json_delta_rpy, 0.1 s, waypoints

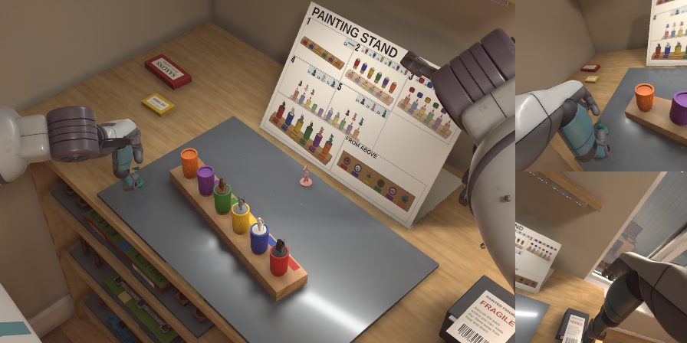R 705 -207 400, 12 1 -99, 99 -10 12, 119, tips 21 -14 152, 30 130 154, 6 130 155. L 500 432 41, 18 -11 -98, -64 -77 -3, 20, tips 24 -30 133, 25 -87 135, 8 -54 93. Camera 55 -473 997, 46 55 -70, 76 -64 0

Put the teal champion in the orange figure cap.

{"right": {"position": {"x": 0.6, "y": -0.1, "z": -0.5}, "rotation": {"roll": 0.0, "pitch": 0.0, "yaw": 0.5}, "thumb": {"thumb_x": -0.1, "thumb_y": 0.0, "thumb_z": 0.0}, "index": {"index_x": 0.0, "index_y": -0.1, "index_z": 0.0}, "middle": {"middle_x": 0.0, "middle_y": -0.1, "middle_z": 0.0}}, "left": {"position": {"x": -0.6, "y": -0.8, "z": -21.0}, "rotation": {"roll": 0.4, "pitch": -0.2, "yaw": -0.5}, "grip": 0.18, "thumb": {"thumb_x": -0.4, "thumb_y": 1.1, "thumb_z": 0.1}, "index": {"index_x": -0.4, "index_y": 0.1, "index_z": -0.1}, "middle": {"middle_x": 0.0, "middle_y": 0.0, "middle_z": 0.1}}}
